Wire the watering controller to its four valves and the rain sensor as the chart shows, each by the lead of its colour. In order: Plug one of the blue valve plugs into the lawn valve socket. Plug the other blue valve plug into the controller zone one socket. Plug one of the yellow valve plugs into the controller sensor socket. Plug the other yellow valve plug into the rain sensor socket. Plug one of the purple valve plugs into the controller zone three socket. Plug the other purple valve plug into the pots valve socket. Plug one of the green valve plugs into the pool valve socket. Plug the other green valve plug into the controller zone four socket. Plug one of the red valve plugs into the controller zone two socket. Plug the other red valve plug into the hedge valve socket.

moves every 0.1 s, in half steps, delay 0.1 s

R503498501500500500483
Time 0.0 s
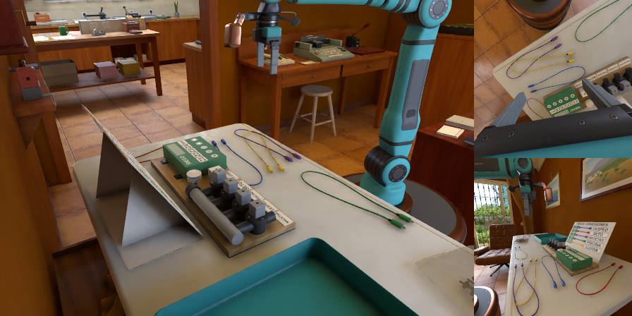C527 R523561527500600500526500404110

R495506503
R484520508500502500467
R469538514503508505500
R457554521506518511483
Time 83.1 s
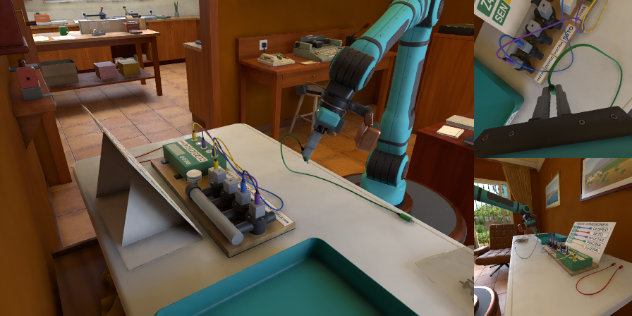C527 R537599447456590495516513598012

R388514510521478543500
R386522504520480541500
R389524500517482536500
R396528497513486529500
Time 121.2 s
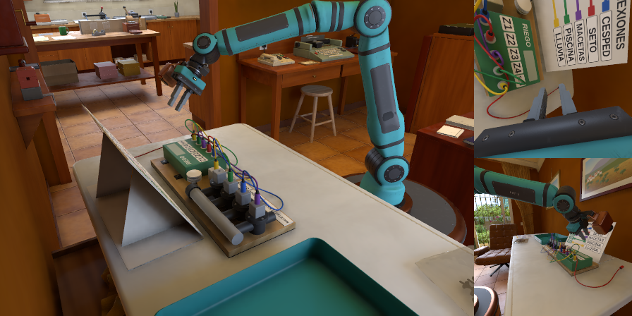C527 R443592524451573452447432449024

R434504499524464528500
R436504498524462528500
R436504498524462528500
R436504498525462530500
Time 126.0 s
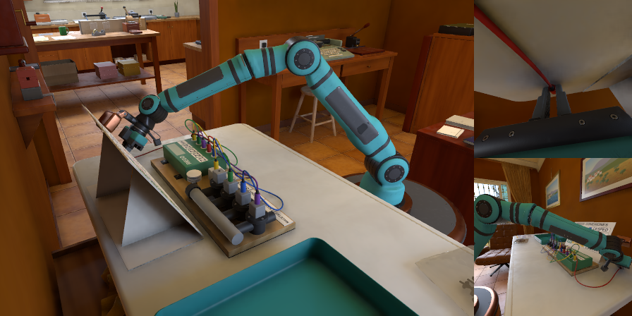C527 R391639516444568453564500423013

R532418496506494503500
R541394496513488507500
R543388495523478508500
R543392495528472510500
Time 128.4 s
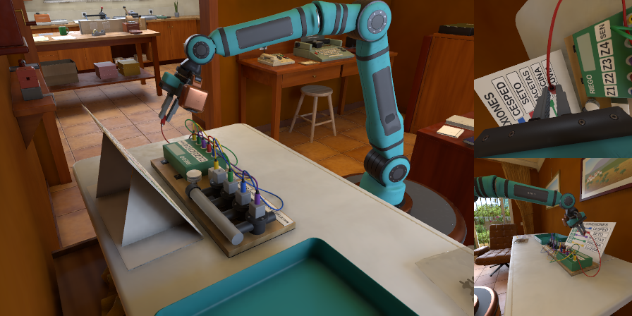C527 R445592496450584480574553541013

R583494460536462512500
R583494460536462512500
R584496462536464512500
R584496462536464512500
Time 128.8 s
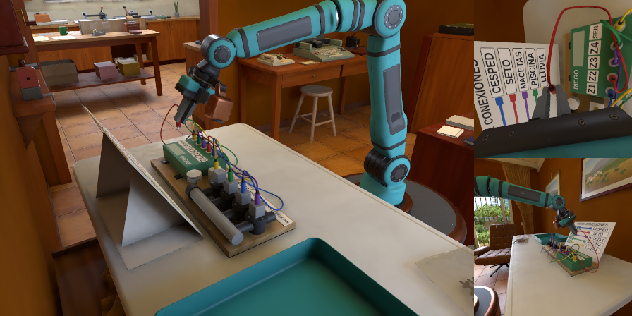C527 R459592489447584487557547568013

R583496460536464512500
R583494460536464512500
R583496460536464512500
R584494462536464512500
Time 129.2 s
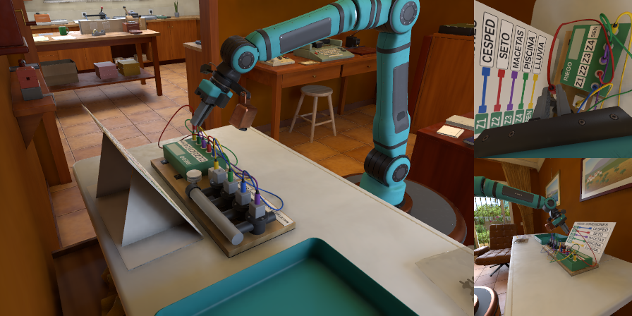C527 R471591483443582492541537583013

R581496461536464512500
R580498459536464512500
R577506457536462512500
R574514451534464513500
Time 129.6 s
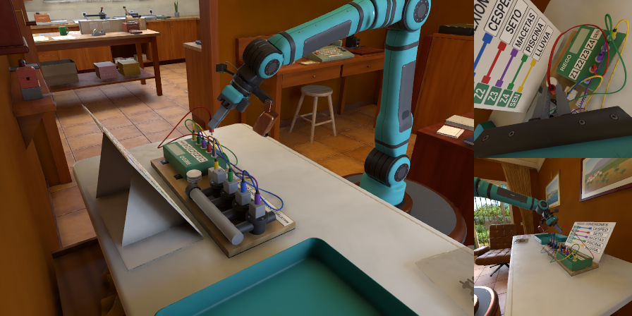C527 R484591476438578497519519596013

R566532442533466512500
R557546433529470512500
R538558432523476508500
R521562437
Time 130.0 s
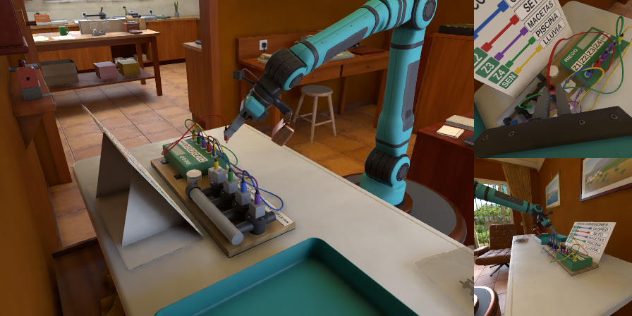C527 R494598467433574499502503600013

R505556450
R497546465503496501500
R496530480
hold
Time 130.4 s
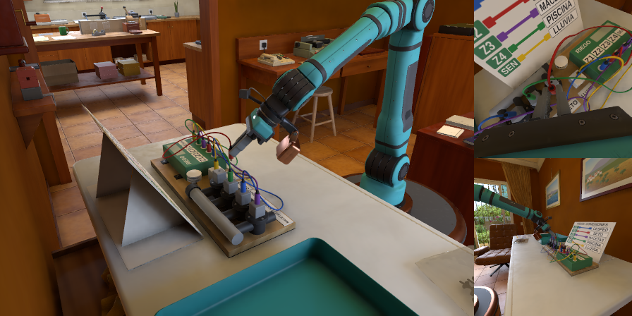C527 R494606460433574499498499600013

hold
hold
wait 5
R500498504
hold
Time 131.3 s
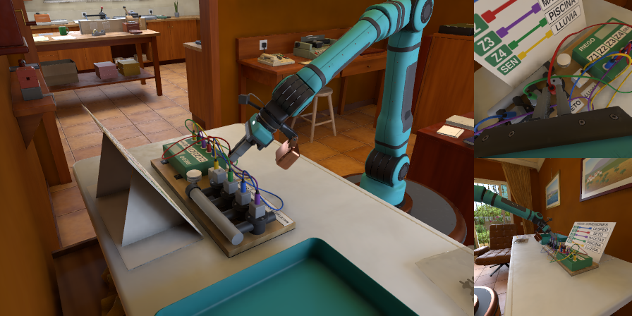C527 R494607459433574499498500600013

hold
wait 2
R490498503
R477500503
R465502503501500502500
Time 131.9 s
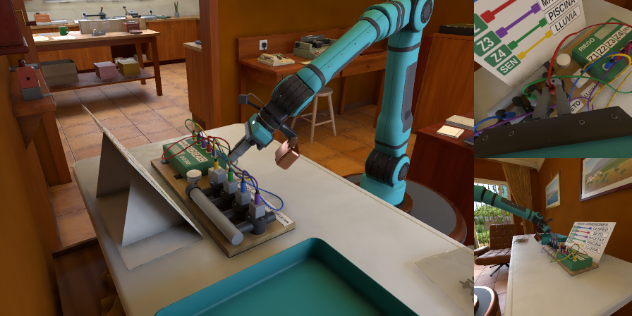C527 R492607460433574499498500600013

R461506503
R466508505
R473510505
R484512504
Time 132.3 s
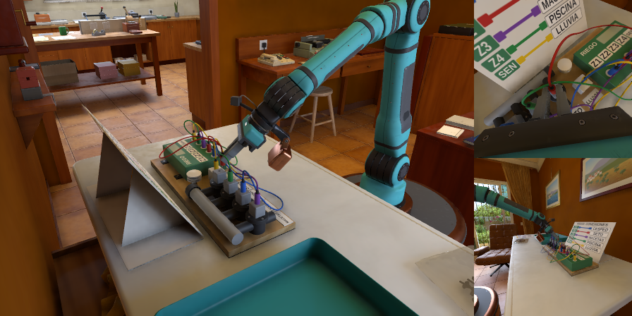C527 R487608460432574499498499600013

R492514502
R498514501
R501514502
R501516502
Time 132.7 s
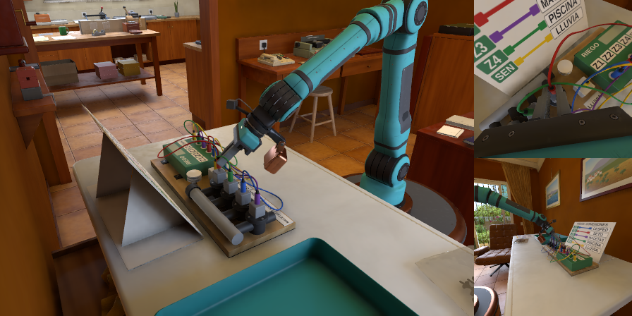C527 R486611460432573499498499600013

R500520504
R502526504
R502528504
R500528504
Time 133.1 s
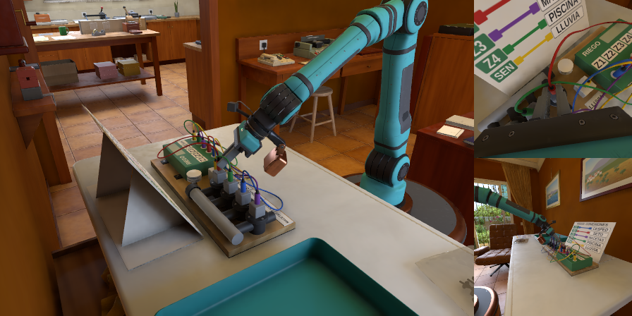C527 R486613460431572499498500600013

hold
hold
hold
R500506504
R500496504
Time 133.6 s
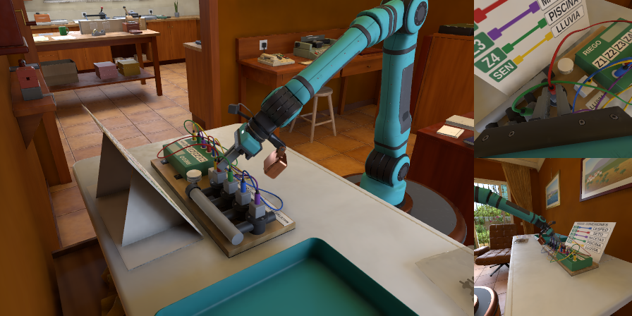C527 R486613460430572498497500600013

R500494504
hold
hold
hold
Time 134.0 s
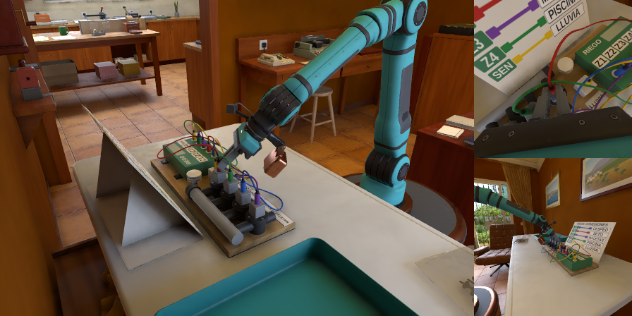C527 R486613460432574499498499600013

R500494504500502500510
R500494504500502500507
hold
R503496501501500502500
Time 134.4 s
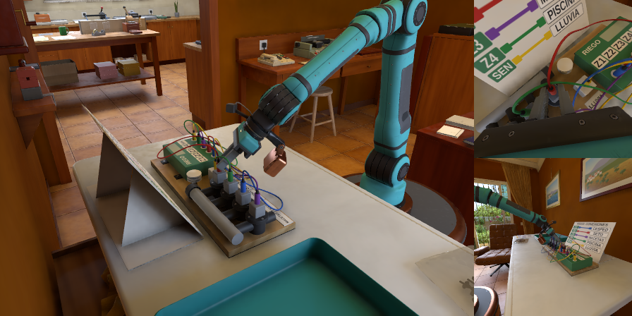C527 R485613460432574499498499600020

R504494500
R513486502
R524472503
R539454504
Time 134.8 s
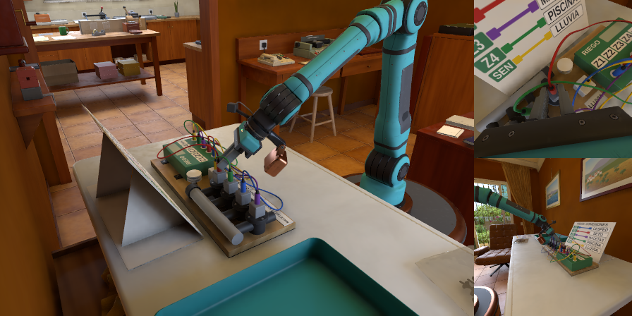C527 R487610460432573499498499600020

R554436503500498500500
R565422504500494500500
R575410505500490500520
R579408512500484500500
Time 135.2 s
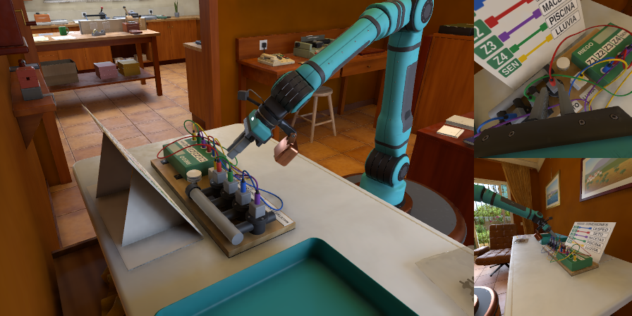C527 R496601460432573498496499600020

R576408523500482500500
R565418538499482498500
R552432547499486498500
R536452554499490498500
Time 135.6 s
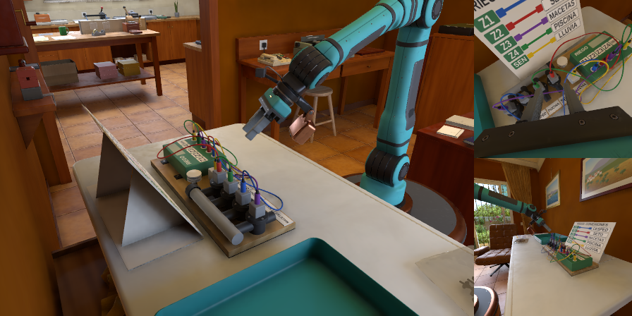C527 R506588464433573492487499599040

R521468552500492500500
R512482539
hold
hold
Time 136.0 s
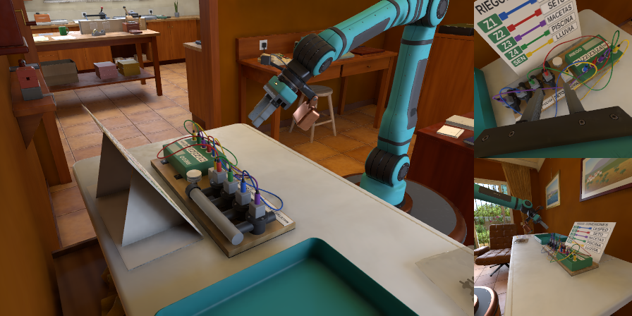C527 R509584471433573489483499599040

hold
R501498502
hold
hold
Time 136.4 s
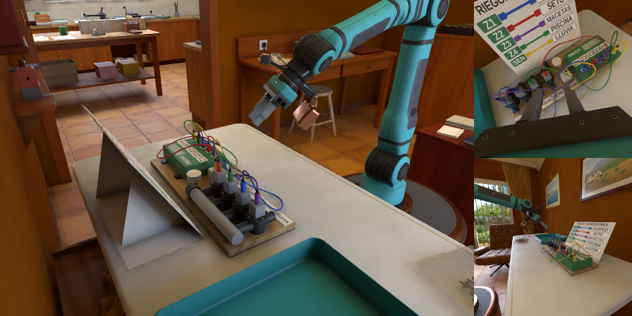C527 R509584471433573489483499599040

hold
hold
hold
hold
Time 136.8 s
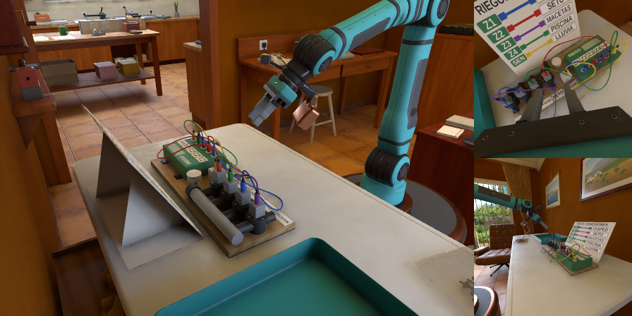C527 R509584471433573489483499599040

done
